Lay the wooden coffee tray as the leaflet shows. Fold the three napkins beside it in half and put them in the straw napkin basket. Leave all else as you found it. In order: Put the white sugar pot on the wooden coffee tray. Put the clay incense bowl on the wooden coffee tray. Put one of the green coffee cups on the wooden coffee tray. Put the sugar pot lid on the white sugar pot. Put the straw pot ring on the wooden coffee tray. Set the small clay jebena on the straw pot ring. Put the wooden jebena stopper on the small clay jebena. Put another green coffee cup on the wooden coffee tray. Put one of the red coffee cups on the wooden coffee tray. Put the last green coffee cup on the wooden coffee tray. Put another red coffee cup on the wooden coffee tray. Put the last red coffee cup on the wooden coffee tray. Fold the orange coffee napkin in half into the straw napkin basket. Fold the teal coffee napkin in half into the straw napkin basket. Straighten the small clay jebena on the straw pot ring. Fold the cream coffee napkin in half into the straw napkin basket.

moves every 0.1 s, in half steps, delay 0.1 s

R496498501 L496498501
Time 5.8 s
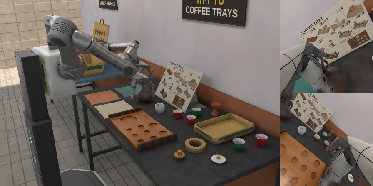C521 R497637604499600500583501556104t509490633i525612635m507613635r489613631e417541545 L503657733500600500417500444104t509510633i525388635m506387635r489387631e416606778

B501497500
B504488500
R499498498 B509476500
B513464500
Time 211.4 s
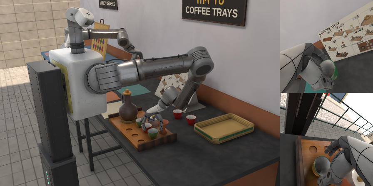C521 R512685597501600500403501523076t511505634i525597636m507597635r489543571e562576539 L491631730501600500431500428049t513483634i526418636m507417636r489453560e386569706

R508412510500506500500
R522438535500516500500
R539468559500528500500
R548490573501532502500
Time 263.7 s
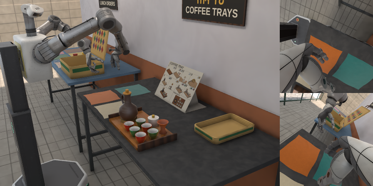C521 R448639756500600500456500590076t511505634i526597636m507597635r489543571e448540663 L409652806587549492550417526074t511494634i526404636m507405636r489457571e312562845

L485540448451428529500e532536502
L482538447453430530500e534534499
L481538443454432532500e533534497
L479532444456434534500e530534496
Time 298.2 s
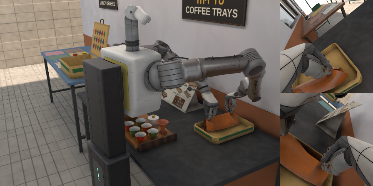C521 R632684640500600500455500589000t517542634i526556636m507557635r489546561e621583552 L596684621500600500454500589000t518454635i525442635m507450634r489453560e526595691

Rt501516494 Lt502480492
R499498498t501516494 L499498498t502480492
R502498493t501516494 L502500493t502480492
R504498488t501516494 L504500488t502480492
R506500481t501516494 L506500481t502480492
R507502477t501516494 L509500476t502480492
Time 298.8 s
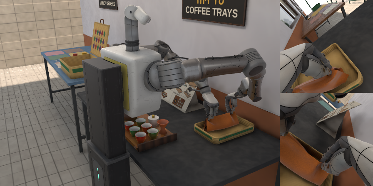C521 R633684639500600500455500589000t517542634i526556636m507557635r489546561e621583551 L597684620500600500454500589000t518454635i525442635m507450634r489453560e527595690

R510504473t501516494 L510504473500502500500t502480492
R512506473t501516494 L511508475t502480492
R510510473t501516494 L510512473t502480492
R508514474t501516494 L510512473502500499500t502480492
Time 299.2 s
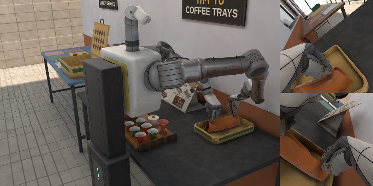C521 R636685634500600500455500589000t517542634i526556636m507557635r489546561e622584547 L599685615500600500455500589000t518454635i525442635m507450634r489453560e531596687

R509516476t501516494 L511514475t502480492
R511516475t501516494 L509516478t502480492
R509518478t501516494 L508520478t502480492
R508518480t501516494 L508520480t502480492
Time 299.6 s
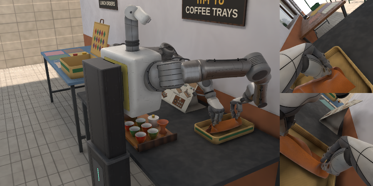C521 R638689629500600500455500589000t517542634i526556636m507557635r489546561e623586544 L602689610500600500455499589000t518454635i525442635m507450634r489453560e535598682

R506522481t501516494 L506520479t502480492
R506522481t501516494 L506522481t502480492
R506522481t501516494 L506522481t502480492
R504522482t501516494 L505522484t502480492
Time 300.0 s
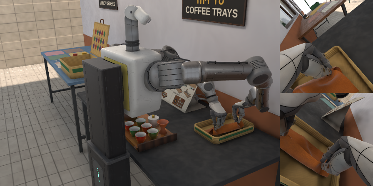C521 R640693625500600500455500589000t517542634i526556636m507557635r489546561e624590541 L604693606500600500455499589000t518454635i525442635m507450634r489453560e538602678

R504520486t501516494 L504518486t502480492
R503514491t501516494 L503516491t502480492
R502510493t501516494 L502512493t502480492
R498506494t501516494 L499508496t502480492
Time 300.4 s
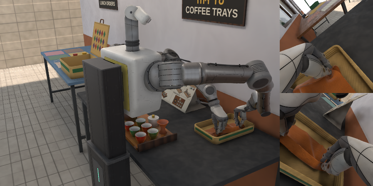C521 R642698621500600500455500589000t517542634i526556636m507557635r489546561e624594540 L606698603500600501455499589000t518454635i525442635m507450634r489453560e539606675

R497502497t501516494 L497502499t502480492
Rt501516494 Lt502480492
Rt501516494 Lt502480492
Rt501516494 Lt502480492
Rt501516494 Lt502480492
Rt501516494 Lt502480492
R496498501t501516494 Lt502480492
Rt501516494 L496496501t502480492
Rt501516494 Lt502480492
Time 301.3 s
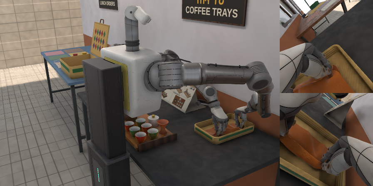C521 R642699621500600500455500589000t517542634i526556636m507557635r489546561e624595540 L606699602500600501455500589000t518454635i525442635m507450634r489453560e539607674

Rt501516494 Lt502480492
Rt501516494 Lt502480492
Rt501516494 Lt502480492
Rt501512495i498494497m499496497r500500501 Lt501485494i499505498m499503498r500501501
Rt500501498i499504499m500504499r500498505 L498500501498498501500t499499498i500497499m501492500r500503506
Rt498491500i500513500m500512501r500499506 L497500499t498512499i500490500m500482501r500502507
Rt498488501i500513500m500513501r500497508 L497498499t497516500i500488501m500481502r500500507
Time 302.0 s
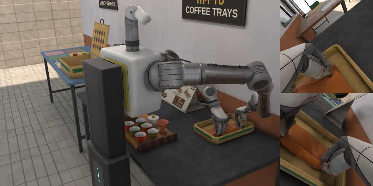C521 R642699621500600500455500589000t517543633i526558635m507558634r489546562e624595540 L606699602500600500454500589000t518454634i526441635m507449634r489454562e539608674

R499496496t498488502i500511501r500499506 L499496496t497516501i500490501m500486502r500501506
R500496494t499494501i500504500r500499505 L500496494t499508500i500496500m500494500
R501494491t500498500r500500502 L501494491
R503494489 L503494489
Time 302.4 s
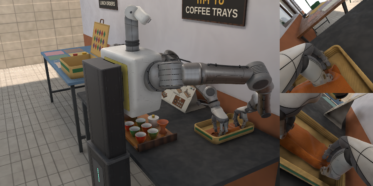C521 R642699620500600500455500589024t515531634i526571636m507571635r489543571e624595539 L606699602500600500454500589024t515469634i526429635m507430636r489456570e540608674

R504490488 L504492488
R504490486 L504490486
R504486486 L505486484
R503484484 L505484484
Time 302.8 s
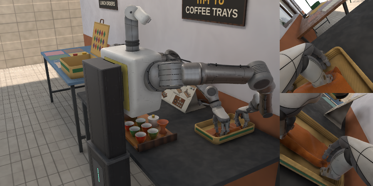C521 R644698618500600500455500589024t515530634i526571635m507571635r489543571e624593537 L607698599500600500454500589024t515470634i525429635m507431635r489457571e541607672

R506476485 L504478486m499497501
R504472488 L503472489
R501466491498498501500 L501466491
R500460494 L500460494m501500500
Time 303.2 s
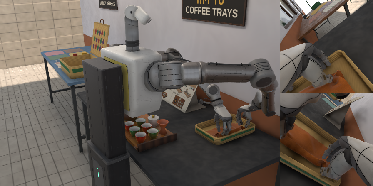C521 R645693615500600500455500589024t515530634i526571635m507571635r489543571e625590534 L609694596500600500454500589025t515470634i525429635m506429635r489457571e543603670

R497454497 L499454498
R496452499 L498452501
R498454501 L496456501
R498462501 L496460499
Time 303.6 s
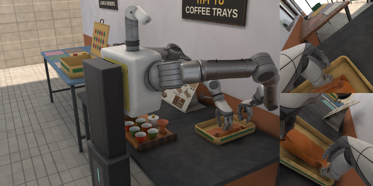C521 R646685614500600500454500589024t515530634i526571635m507571635r489543571e626582532 L609685596500600500454500589025t515470634i525429635m507429636r489457571e544596671

R497476499 L497474499
L498488501
R496496501
hold
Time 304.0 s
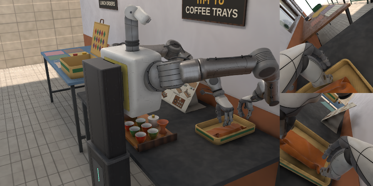C521 R646680614500600500454500589024t515530634i526571635m507571635r489543571e625578532 L609680595500600500454500589025t515470634i525429635m507429636r489457571e544592672

hold
R497498499
R496494499t500497500i500503500m500503500 L494494502t499503500i500497500m499497500
R489488506t499494500i500506500m500506500 L490488508t499506500i500493500m499494500
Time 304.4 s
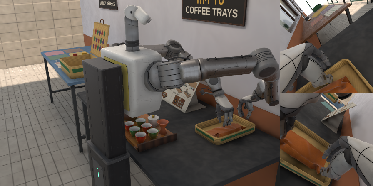C521 R646680614500600500454500589024t515530634i526571635m507571635r489543571e625578532 L609680596500600500454500589025t515470634i525429635m507429636r489457571e544592672

R480478515t499491500i500509500m500509500 L482478515t498509500i500490500m500491500
R470466523t498490500i500511500m500511500 L470466523t498511500i500489500m500489500
R463456529t498489500i500511500m500511500 L463456529t498511500i500489500m500489500
R458450533502502499500t498489500i500511500m500511500 L458450533t498511500i500489500m500489500
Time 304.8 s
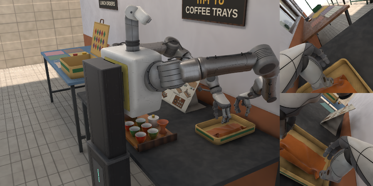C521 R641675618500600499454500589046t514520634i526582635m507582635r489543571e625575533 L605675599500600500454500589047t513480634i526417635m507418636r489457571e542588676

R455446536t498489500i500511500m500511500 L455448536t498511500i500489500m500489500
R455444536t498489500i500511500m500511500 L453444537t498511500i500489500m500489500e458466544
R455448536t499492500i500508500m500508500 L455448536
R462454532 L462454532500502500500
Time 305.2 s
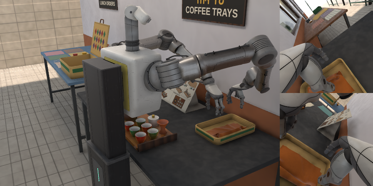C521 R633664625500600500455500589073t511507634i526596635m507596635r489543571e623566535 L596664607500600500454500589074t511494634i526403635m507404636r489457571e534578684

R468462525 L468462525
R477472518 L477472518
R483480512 L485482511501500502500
R491490505 L491490505
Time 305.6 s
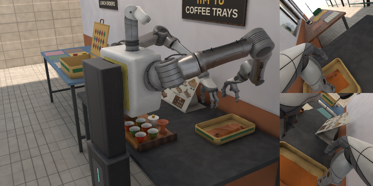C521 R627657630500600500455500589078t511504634i526598635m507598635r489543571e621559539 L591657612501600500455501589079t511496634i526401635m507402636r489457571e527572690

hold
hold
R497498499
hold
B500502500
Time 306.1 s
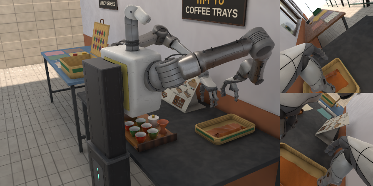C521 R626656631500600500455500589079t511504634i526598635m507598635r489543571e621558539 L590656612500600500455500589079t511497634i526401635m507402636r489457571e526571691

B498509500
B494522499
B490536499
B488548499
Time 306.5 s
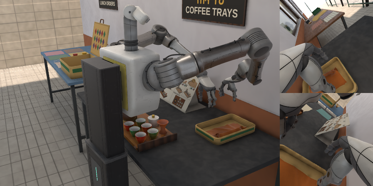C521 R623657634499600501455499589079t511504634i526598635m507598635r489543571e618558542 L587656615499600500455499589079t511497634i526401635m507402636r489457571e523571694

B486556500
B485560499
B485559499
B487555499
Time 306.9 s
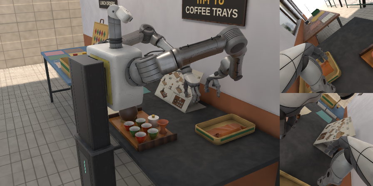C521 R603656651500600500455500589079t511504634i526598635m507598635r489543571e601558557 L567656633500600500455500589079t511497634i526401635m507402636r489457571e505571709

B489547500
B491537500
B494523500
B497510500
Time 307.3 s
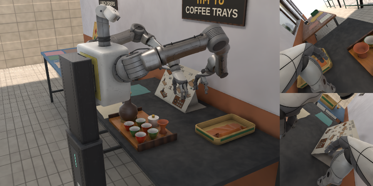C521 R590656664500600500455500589079t511504634i526598635m507598635r489543571e585558571 L553656646500600499455501589079t511497634i526401635m507402636r489457571e491571723

B500506500
B501511500
B501520499
B501528500
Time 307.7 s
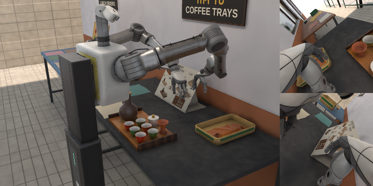C521 R589656665500600501455499589079t511504634i526598635m507598635r489543571e582558574 L552656647499600500455499589079t511497634i526401635m507402636r489457571e488571726

B502536500
B502543501
B502549500
B502554500
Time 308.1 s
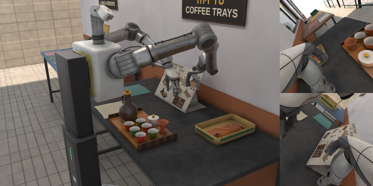C521 R579656681500600500455500589079t511504634i526598635m507598635r489543571e575558587 L543656662500600500455500589079t511497634i526401635m507402636r489457571e480571739

B503559500
B503564500
B504568500
B504571500
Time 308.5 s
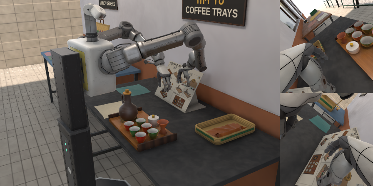C521 R566656702500600500455500589079t511504634i526598635m507598635r489543571e562558608 L530656684500600500455500589079t511497634i526401635m507402636r489457571e468571760

B503572501
B503573501
B503574500
B504573500
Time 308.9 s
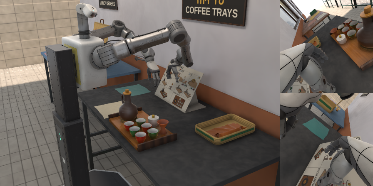C521 R550656729500600500455500589079t511504634i526598635m507598635r489543571e547558634 L514656711500600500455500589079t511497634i526401635m507402636r489457571e452571786

B503570500
B503567501
B503564500
B503560500
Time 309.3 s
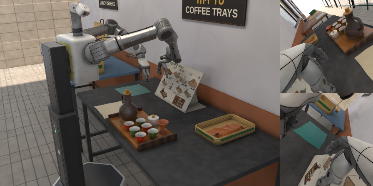C521 R535656755500600500455500589079t511504634i526598635m507598635r489543571e531558660 L499656736500600500455500589079t511497634i526401635m507402636r489457571e436571812

B503555500
B502549501
B502542500
B502535500
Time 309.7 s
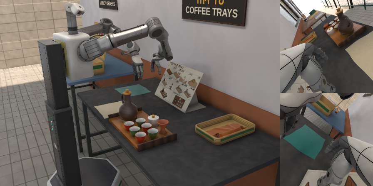C521 R523656774500600500455500589079t511504634i526598635m507598635r489543571e519558680 L487656756500600500455500589079t511497634i526401635m507402636r489457571e424571832

B502528500
B501520500
B500512500
hold
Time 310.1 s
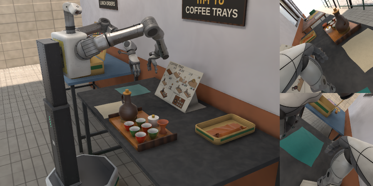C521 R518656784500600500455500589079t511504634i526598635m507598635r489543571e513558691 L481656765500600500455500589079t511497634i526401635m507402636r489457571e418571843

hold
hold
hold
hold
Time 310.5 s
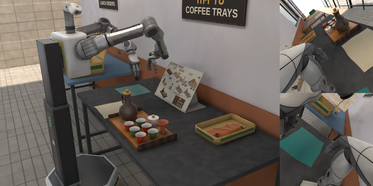C521 R518656783500600500455500589079t511504634i526598635m507598635r489543571e512558692 L481656765500600500455500589079t511497634i526401635m507402636r489457571e417571844

hold
hold
hold
hold
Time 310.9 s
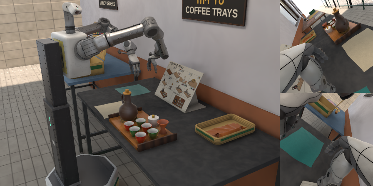C521 R518656784500600500455500589079t511504634i526598635m507598635r489543571e512558692 L481656765500600500455500589079t511497634i526401635m507402636r489457571e417571844

R490506508 L491506510
R482514521 L482516521
R472526535 L470526535
R464534544 L462534544
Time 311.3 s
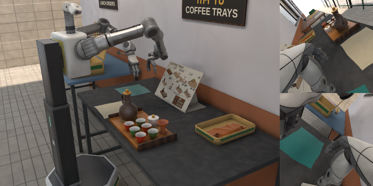C521 R516658786500600500455500589079t511504634i526598635m507598635r489543571e512559694 L479658768500600500455500589079t511497634i526401635m507402636r489457571e415572845

R458542550503500501500 L456540553
R455544553 L453544556
R455546555 L452544558
R453544556502502499500 L452546558500502500500
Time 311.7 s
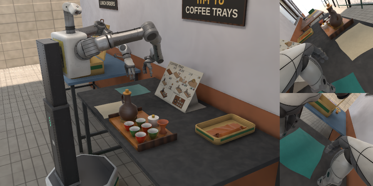C521 R507667797499600501455499589079t511504634i526598635m507598635r489543571e511567703 L470667779500600500455500589079t511497634i526401635m507402636r489457571e406578853

R453546556 L450546559
R455546555 L451546556500500500500
R458550550 L455550555
R463556546 L458558550500500500500
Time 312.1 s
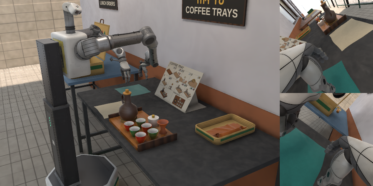C521 R498678809499600501455499590079t511504634i526598635m507598635r489543571e507576715 L460677792500600499455501589079t511497634i526401635m507402636r489457571e392586859

R470568535503500501500 L467568539
R480572523 L479574524
R490570508 L489570512
R497560499 L496560501
